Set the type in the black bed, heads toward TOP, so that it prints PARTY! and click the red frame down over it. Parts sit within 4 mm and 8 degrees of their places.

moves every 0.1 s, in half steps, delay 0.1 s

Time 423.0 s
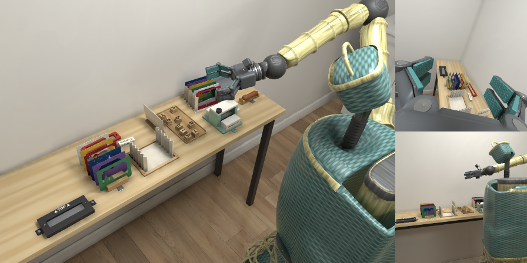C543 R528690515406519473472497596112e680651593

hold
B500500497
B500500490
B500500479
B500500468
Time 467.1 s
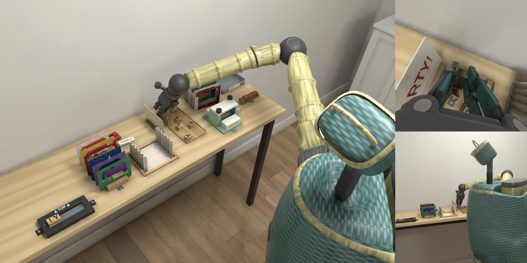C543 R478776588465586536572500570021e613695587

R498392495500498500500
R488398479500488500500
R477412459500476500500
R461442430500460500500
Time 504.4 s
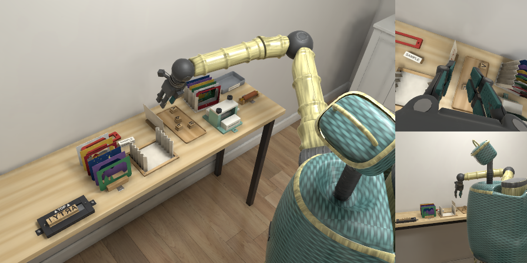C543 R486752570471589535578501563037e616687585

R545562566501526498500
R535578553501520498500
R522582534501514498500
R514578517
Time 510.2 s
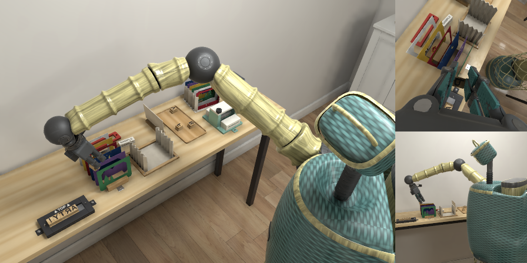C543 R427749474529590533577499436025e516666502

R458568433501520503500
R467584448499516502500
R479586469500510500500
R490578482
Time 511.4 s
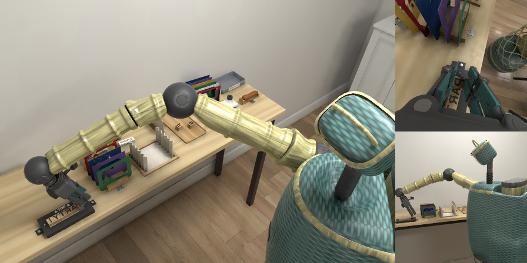C543 R416776457534590528563500423025e501686485

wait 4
R501502498
R501506498
R501510498
R500510500
R500510500
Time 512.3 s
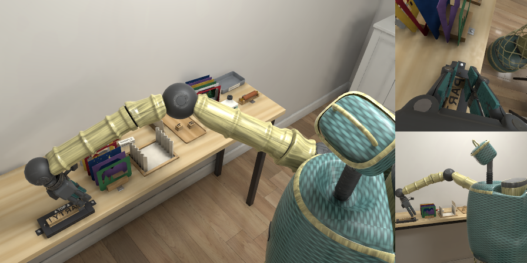C543 R416777457534590528563500423025e501686485

R500510500
R501508498
R501508498
R500506500
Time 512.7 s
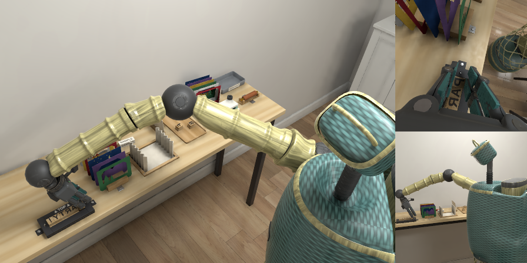C543 R416779457534590528563500423025e501688485

R500506500
R500508500
R501510498
R501508498
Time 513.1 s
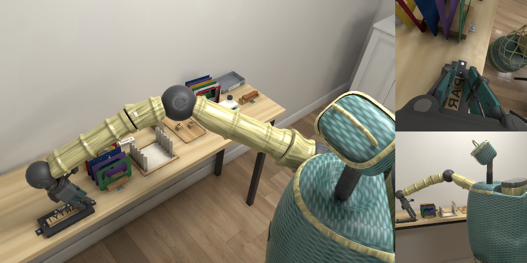C543 R416781457534590528563500423025e500688485

R501508498
hold
hold
R501502498500500500513
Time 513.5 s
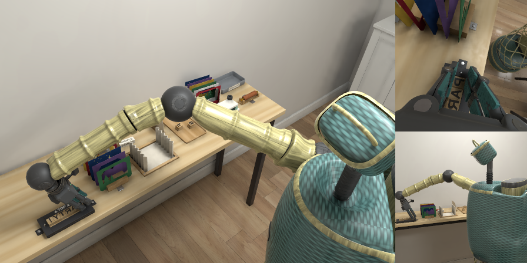C543 R416782456534590528563500423025e500689484

hold
hold
R502500501
R502500501500500500518
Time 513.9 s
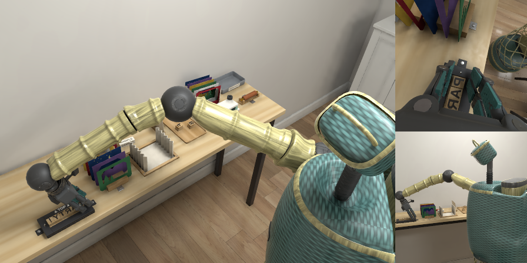C543 R416783456534590528563500423038e500689484

R500490500
R498474499
R498448504500496500500
R500422511501490498500
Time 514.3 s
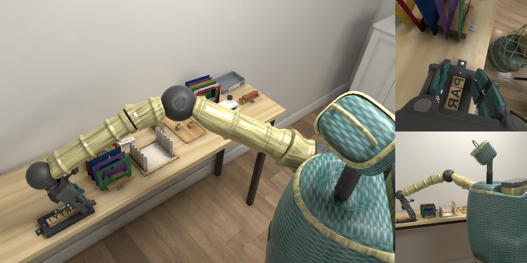C543 R416780456534590528563500423056e500688484

R499408526503474499500
R498410543503456499500
R499424555502444496500
R497444560503438497500
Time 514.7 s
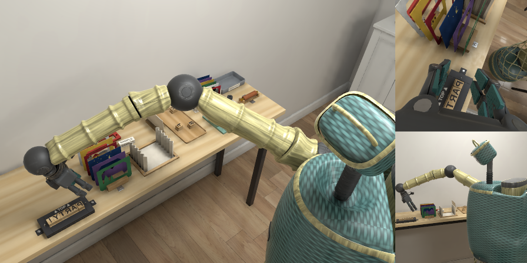C543 R416760464526589537581500441056e507674489

R497464560503436497500
R497472560503436497500
R497480560504436500500
R497484560504438502500
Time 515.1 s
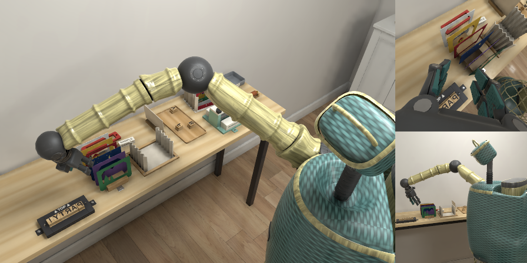C543 R415753475510588547598499480056e513667496

R498490558502438501500
R498492558504436500500
R498496558504436500500
R499496556502436501500
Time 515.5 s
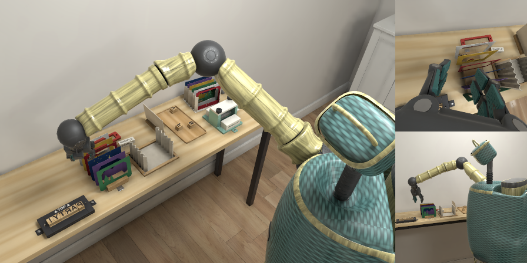C543 R414751488486586548596500528056e523661511

R498498558501438503500
R498498558503438503500
R499500556503436503500
R499500555501436503500
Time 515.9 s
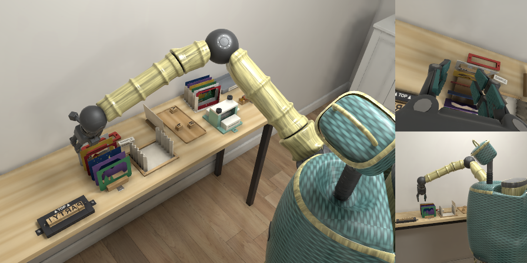C543 R414750501464585538572500569056e535661530

R500498557501436503500
R500498557501436503500
R499500555501438503500
R500500553500438504500
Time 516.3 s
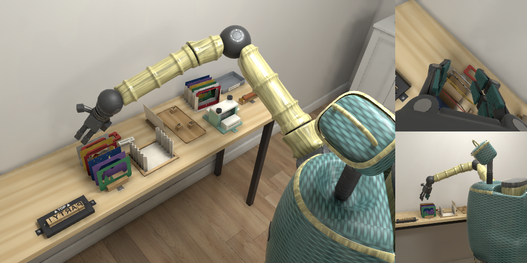C543 R414750515447584515526499597056e551671554

R498498552498440504500e549578577
R500500553498442504500e539590570
R501502551499444502500e530584555
R502502549499444502500e520578542
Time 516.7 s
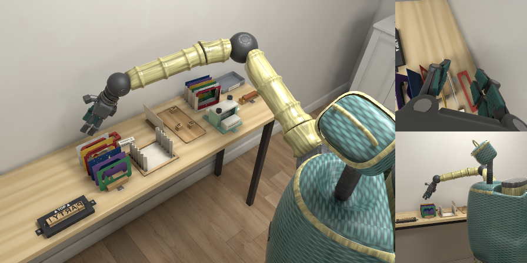C543 R414750526444582490482500598056e560688569

R501506547498442504500
R503524547498442504500
R503546547498444504500
R501576531498462504500
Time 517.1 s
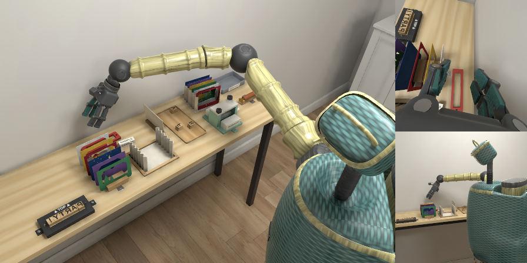C543 R414752536450581469447500585056e561700573

R500598511499484502500
R500598500
R501584498
R501560498
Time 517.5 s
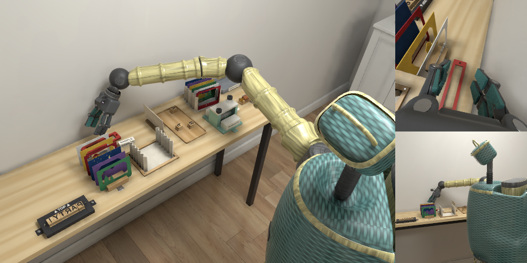C543 R414771540456580460433500574056e558713575

R501538498
R501516498
hold
hold
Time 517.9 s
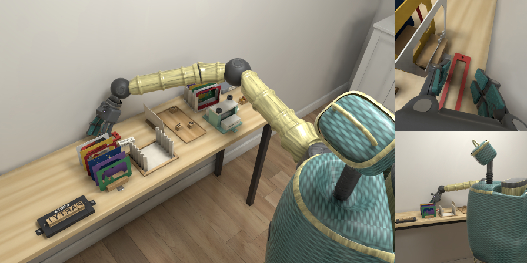C543 R414781540455580460433500574056e558717575

hold
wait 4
R503504497
R505510498
R505518498
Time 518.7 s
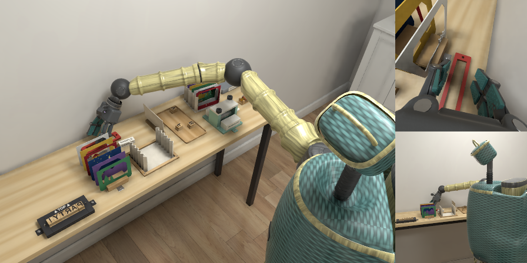C543 R415782540455580460433500574056e558717575

R503524499
R501522498
R501512498
R501504498
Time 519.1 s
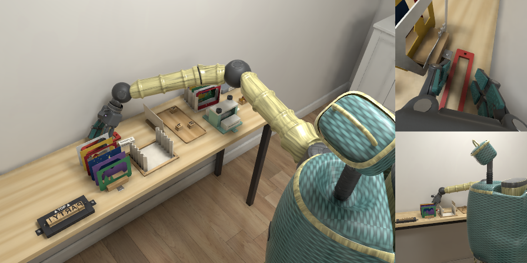C543 R415786540456580460433500574056e558719575

hold
R500498500500502500478
hold
R501498498500500500500
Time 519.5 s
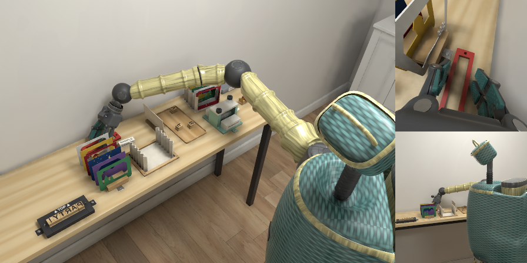C543 R415787540455580461434500575052e558719576

hold
R499496497
R500486500
R500468500
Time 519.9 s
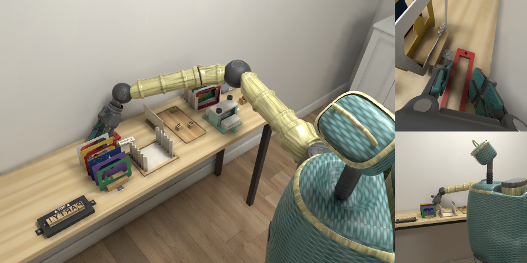C543 R415786540455580460434500575047e558719575

R501440498
R501416498
R501402498
R499398497
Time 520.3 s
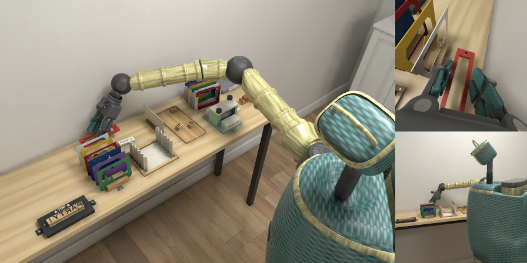C543 R415772540455580460434500575047e559714576

R498398490
R497402481
R493422453
R489448423
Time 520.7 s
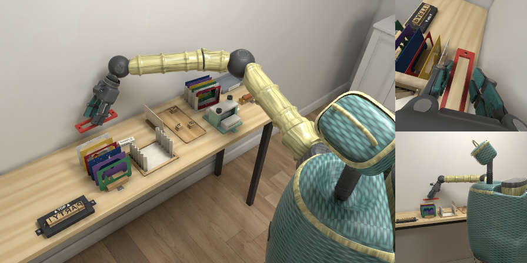C543 R414749535455580460434500575047e559703573

R485476403
R485492397500502500500
R486498395
R487498398
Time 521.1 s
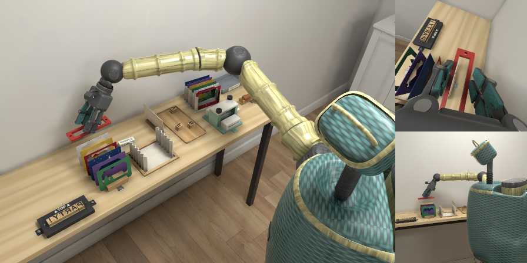C543 R411746516455580461434500576047e554699569

R487500398
R487500398500500500500
R485500397500502500500
R485498397
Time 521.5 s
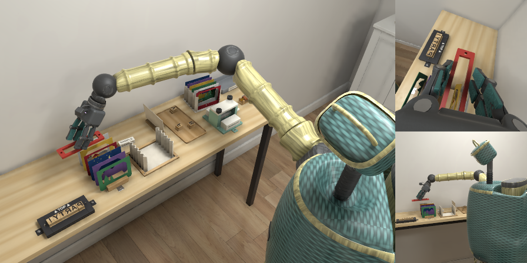C543 R409746494455581461435500576047e547695563

R488500396
R487504398
R486510399
R487520402500502500500e458480448
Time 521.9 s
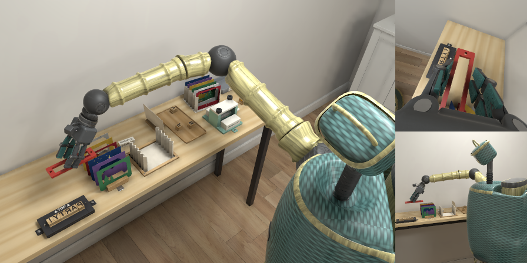C543 R405747472455581462435500576047e537690553

R488534405e458484448
R489548412
R489566427
R492578444
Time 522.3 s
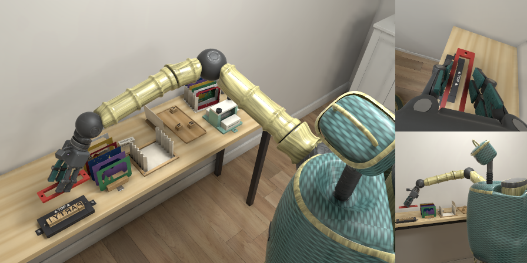C543 R403756452455581462436500577047e527687541

R496580465
R500572480
R501552494
R501532498
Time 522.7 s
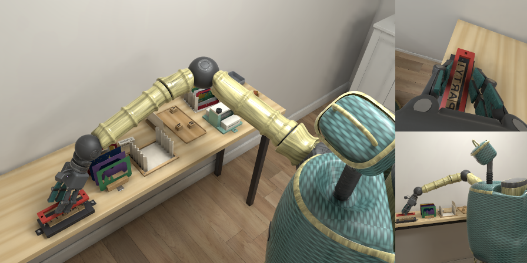C543 R402772445455581462436500577047e521693536

R501514498
hold
R500498500
hold
hold
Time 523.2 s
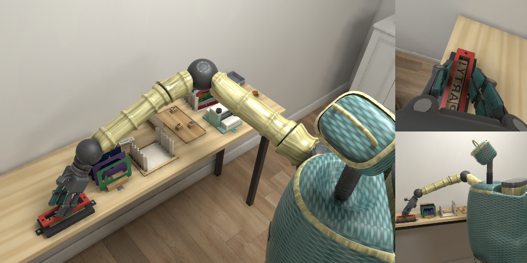C543 R402775445455581462436500577047e520695536

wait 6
R500502500
R500506500500502500500
R498510499
R498510499
R500512500
